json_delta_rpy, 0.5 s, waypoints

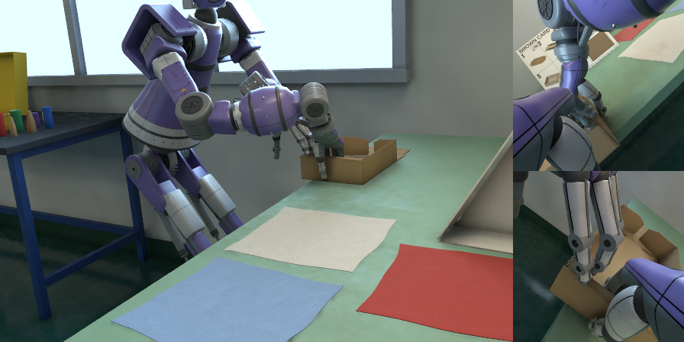R 539 -165 817, 0 -13 -99, 0 99 -13, 6, tips 15 42 123, 21 62 123, 4 64 124, -13 62 121. L 432 -141 863, 17 -4 -98, -96 23 -17, 96, tips 15 12 123, 21 -109 123, 4 -106 125, -13 -107 121. Base. Camera 1123 -1445 1228, -51 82 -27, 86 51 -8

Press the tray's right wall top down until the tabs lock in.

{"right": {"position": {"x": -2.0, "y": -2.1, "z": -11.3}, "rotation": {"roll": -0.6, "pitch": 0.3, "yaw": 0.2}, "grip": 0.00, "thumb": {"thumb_x": 0.9, "thumb_y": 10.3, "thumb_z": -3.9}, "index": {"index_x": -0.1, "index_y": -2.5, "index_z": 0.1}, "middle": {"middle_x": 0.0, "middle_y": 0.6, "middle_z": 0.3}, "ring": {"ring_x": 0.1, "ring_y": 0.0, "ring_z": 0.0}}, "left": {"position": {"x": 2.5, "y": 2.7, "z": 4.8}, "rotation": {"roll": -0.3, "pitch": -2.7, "yaw": 0.1}, "thumb": {"thumb_x": 0.4, "thumb_y": 1.0, "thumb_z": -0.3}, "index": {"index_x": -0.1, "index_y": 14.9, "index_z": 4.8}, "middle": {"middle_x": 0.0, "middle_y": 0.1, "middle_z": 0.0}, "ring": {"ring_x": -0.2, "ring_y": -0.6, "ring_z": -0.6}}, "base": {"forward": 0.2, "left": 0.1, "turn_left": 0.0}}
